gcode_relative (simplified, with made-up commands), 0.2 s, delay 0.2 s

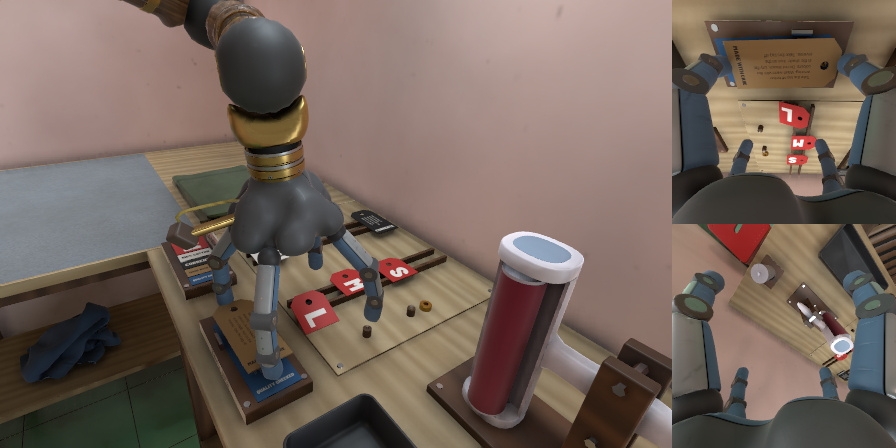R 645 -424 317, 0 0 -100, 0 100 0, 195, tips 0 -110 179, 109 0 179, 0 109 179, -109 0 179. L 459 -35 52, 11 0 -99, -76 65 -9, 176, tips 0 101 179, 98 -1 179, 0 -95 179, -94 0 180. Camera 304 -397 365, 44 77 -45, 87 -48 3

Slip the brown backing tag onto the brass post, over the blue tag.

T2 G91 G1 X-0.6 Y0.0 Z-1.7 A0.1 B0.0 C-0.5 S173.8
